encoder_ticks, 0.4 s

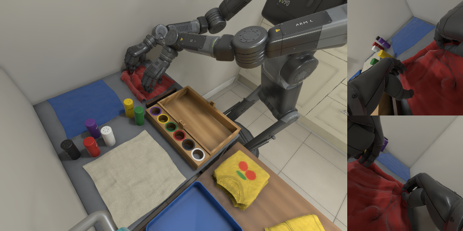R joints 23 22 -14 69 58 -32 -37, 602 -248 36, 37 16 -91, 84 36 40, 0, tips 15 49 120, 22 59 125, 4 57 124, -12 54 122, -28 56 109. L joints 61 -18 -93 39 27 -73 96, 534 -116 38, 2 1 -100, -92 -39 -2, 60, tips 15 -9 125, 21 -84 125, 4 -84 125, -13 -85 122, -27 -87 109. Torso joints 399. Base. Camera 675 500 608, -25 -57 -78, -95 30 8
2304,2301,1885,2830,2704,1685,1626,0,15,49,120,22,59,125,4,57,124,-12,54,122,-28,56,109,2738,1840,988,2492,2355,1215,3146,60,15,-9,125,21,-84,125,4,-84,125,-13,-85,122,-27,-87,109,399,0,0,2048

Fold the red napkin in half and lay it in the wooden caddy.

2304,2301,1885,2830,2704,1685,1626,0,19,69,109,20,43,119,4,50,121,-12,54,122,-28,56,109,2738,1840,988,2492,2355,1215,3146,60,15,-9,124,21,-85,125,4,-84,125,-13,-84,122,-27,-87,109,399,0,0,2048
